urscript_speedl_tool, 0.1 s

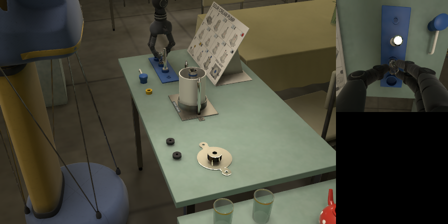R -54 798 1758, 0 100 0, -96 0 -27, 15, tips 0 -18 176, 15 19 178, -15 20 178. Base. Camera 876, -2 55 84, 100 3 0

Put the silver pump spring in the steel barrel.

speedl(in_tool([-0.001, 0.000, -0.120, 0.00, 0.00, 0.00]), a=5)
rq_move(254)
set_thumb([0.000, 0.000, 0.000])
set_index([0.000, 0.000, 0.000])
set_middle([0.000, 0.000, 0.000])
set_base([0.000, 0.000, 0.00])
